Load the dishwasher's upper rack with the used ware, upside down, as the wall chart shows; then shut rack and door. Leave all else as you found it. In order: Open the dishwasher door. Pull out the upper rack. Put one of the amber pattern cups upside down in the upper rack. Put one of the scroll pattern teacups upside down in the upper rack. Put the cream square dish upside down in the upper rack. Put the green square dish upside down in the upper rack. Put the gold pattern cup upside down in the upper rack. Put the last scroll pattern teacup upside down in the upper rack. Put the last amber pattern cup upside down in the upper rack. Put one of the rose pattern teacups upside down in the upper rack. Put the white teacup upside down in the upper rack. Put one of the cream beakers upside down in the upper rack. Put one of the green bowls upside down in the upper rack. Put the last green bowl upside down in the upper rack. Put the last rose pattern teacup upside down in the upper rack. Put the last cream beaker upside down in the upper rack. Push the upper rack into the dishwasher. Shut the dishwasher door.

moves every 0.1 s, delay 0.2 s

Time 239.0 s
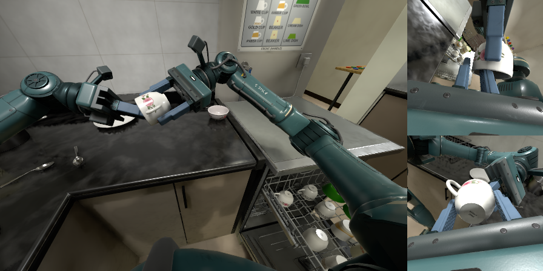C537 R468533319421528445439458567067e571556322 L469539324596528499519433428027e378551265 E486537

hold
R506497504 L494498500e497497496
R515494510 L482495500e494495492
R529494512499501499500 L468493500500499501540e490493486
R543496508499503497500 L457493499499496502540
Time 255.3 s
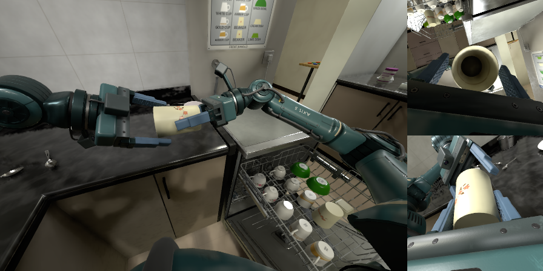C537 R481541320406518472477526594066e598558308 L477542321579543544480450584092e372538257 E486537

B473497463
B487499481
hold
hold
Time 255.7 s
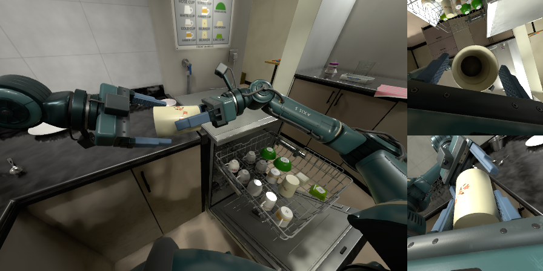C536 R481541320406518472477526594066e598558309 L477542321578543545480450584092e372538258 E486537

R499500501
hold
hold
R512500503 L497499499
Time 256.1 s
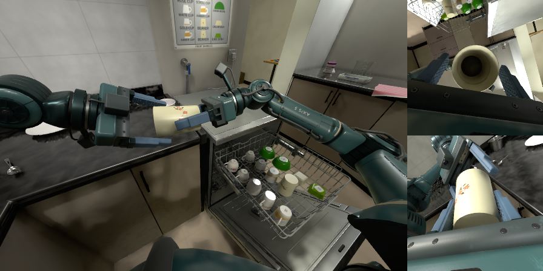C537 R481541321406518472477526594066e598558309 L477542321578543544480450584092e372538257 E486537

R527501506500500499500 L495497497
R541504508500501496500 L493495495
R549507509500502492500 L491495494
R552511508500503487500 L489494494
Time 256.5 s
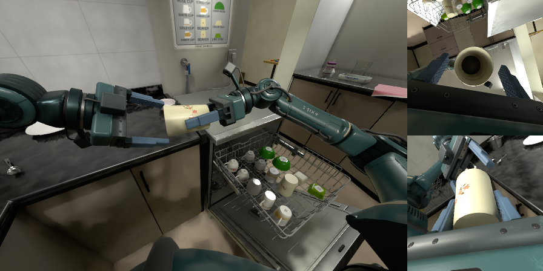C537 R491542323406521472478526594066e604557303 L475541320579543544479450584092e371538255 E486537

R552515507500504483500 L488493493
R552519506499504481500 L485492492
R552521506499504481500 L483492491
R552524506499504481500 L481493491
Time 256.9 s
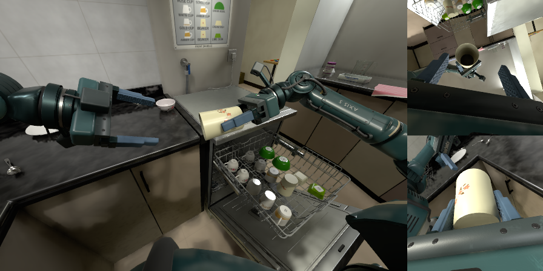C537 R513548326412541477490530595066e616550291 L469538317578543545479450584092e369538250 E486537

R552526505500504480500 L479494492
R551528504500505480500 L477496493
R550529504500505481500 L476497494
R549531504499504481500 L476498494
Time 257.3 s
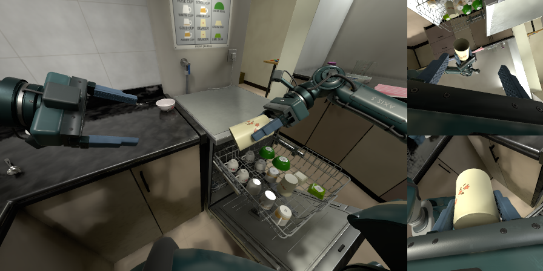C537 R535558328425563483505532595066e622545281 L460536313578543545479450584092e366539241 E486537

R548532504499504480500 L477499495
R548533504500505480500 L476500495
R547534503500505481500 L476500495
R546535503500504481500 L476501496
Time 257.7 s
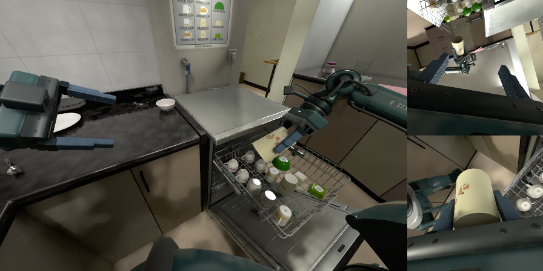C537 R556572330444582487520529594066e625542274 L450535311578543545479450584092e364541232 E486537

R545536503500504481500 L477502497
R544536503500505481500 L478502498
R543537502500505481500 L479503498
R542538502499505481500 L480504499
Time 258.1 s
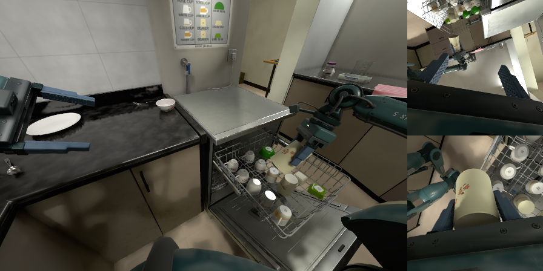C537 R575587331468594490534522592066e627541269 L440536309578543545480450584092e363541225 E486537

R540539502499504481500 L484505500
R539540502500504481500 L488506503
R538540501500504481500 L493508504
R536542501500504482500 L499507504
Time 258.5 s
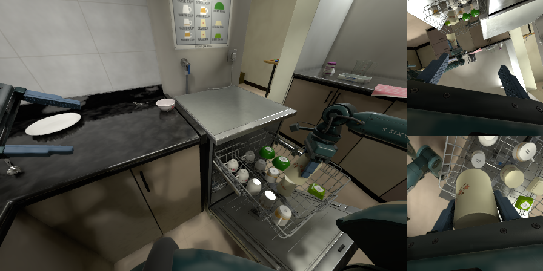C537 R593604332494599490545512589066e627541269 L433537310578543545480450584092e363542221 E486537

R534544501500504484500 L503505504
R531547501500503489500
R526548501500502494500
R520548501501500497500
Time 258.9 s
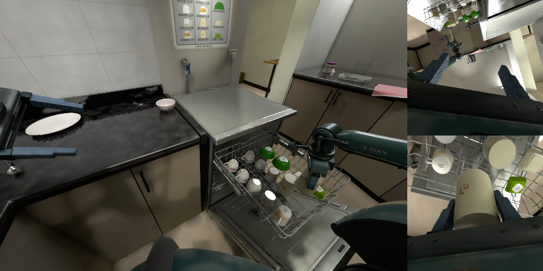C537 R607623332515598489551502586066e626545272 L433540311578543544480450584092e363542222 E486537

R515545501
R509536500
R504526500500500500500
R501514500
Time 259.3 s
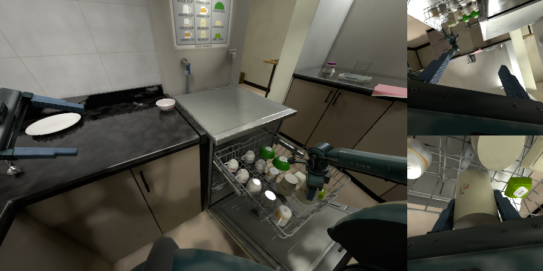C537 R614642333518598489551500586066e624551276 L433540311578543545480450584092e363542222 E486537

hold
hold
hold
hold
hold
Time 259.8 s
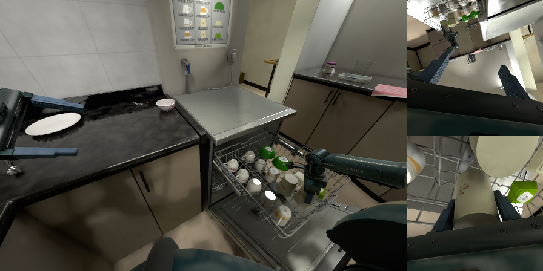C537 R614646333518598489552500586066e623553277 L433540311578543545480450584092e363542222 E486537

R499499501
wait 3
R499510500
R499519500
R500522500e495508508
